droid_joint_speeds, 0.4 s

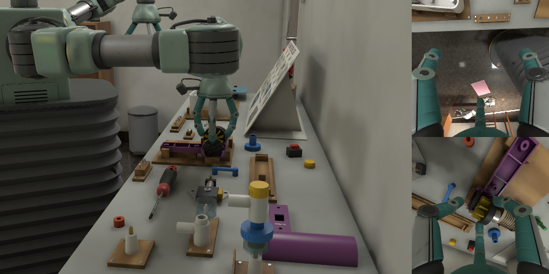R joints 93 42 -91 114 -125 114 153, 442 -197 82, -3 -5 -100, 47 88 -6, 61, tips 0 -43 147, 33 16 149, -32 16 149. L joints 112 52 -82 120 -114 132 -67, 382 243 244, 0 0 -100, 0 -100 0, 142, tips 0 82 147, 71 -41 147, -71 -41 147. Torso joints 277. Base. Camera 47 -1136 396, 35 88 -31, 93 -37 1

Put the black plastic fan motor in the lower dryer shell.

[-0.02, 0.00, -0.01, -0.01, -0.02, -0.02, 0.00, 0.68, 0.000, 0.000, 0.000, 0.000, 0.000, 0.000, 0.000, 0.000, 0.000, 0.00, 0.00, 0.00, 0.00, 0.00, 0.00, 0.00, 0.00, 0.000, 0.000, 0.000, 0.000, 0.000, 0.000, 0.000, 0.000, 0.000, 0.000, 0.000, 0.000, 0.000]
